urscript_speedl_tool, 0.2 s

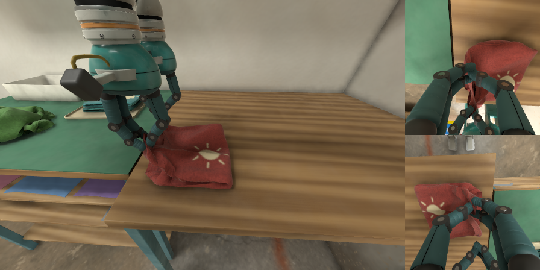R -103 151 198, 0 100 0, -100 0 4, 0, tips 0 -6 146, 12 6 148, -12 1 145. L -101 150 319, 0 100 0, 100 0 -4, 0, tips 0 1 141, 12 -2 145, -12 -2 145. Base. Head 6 36. Camera 255, 0 58 81, 100 0 0

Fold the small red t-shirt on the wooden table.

speedl(in_tool([0.000, 0.000, 0.000, 0.00, 0.00, 0.00]), a=5) # right
rq_move(255) # right
set_thumb([0.000, 0.000, 0.000]) # right
set_index([0.000, 0.000, 0.000]) # right
set_middle([0.000, 0.000, 0.000]) # right
speedl(in_tool([0.000, -0.006, 0.002, 0.00, 0.00, 0.00]), a=5) # left
rq_move(222) # left
set_thumb([0.000, 0.133, 0.027]) # left
set_index([0.000, -0.112, 0.022]) # left
set_middle([0.000, -0.112, 0.022]) # left
set_base([0.000, 0.000, 0.00])
set_head([0.00, 0.00])
